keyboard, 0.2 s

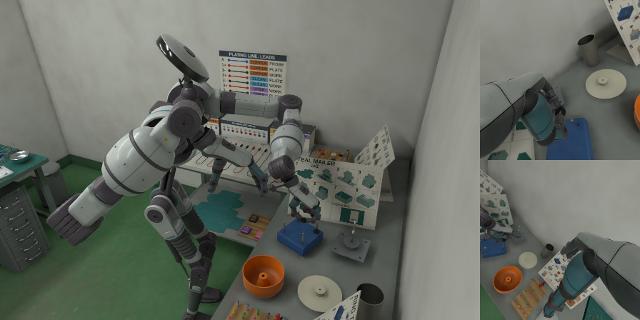R -28 553 789, 1 100 0, 99 -1 -11, 119, tips 21 -14 152, 30 130 154, 6 130 155. L 238 941 1095, 1 100 1, -90 0 43, 9, tips 24 -36 134, 27 -75 136, 9 -56 79. Base. Camera 1127, -2 51 86, 100 3 0

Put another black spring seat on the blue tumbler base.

L> f31 x9
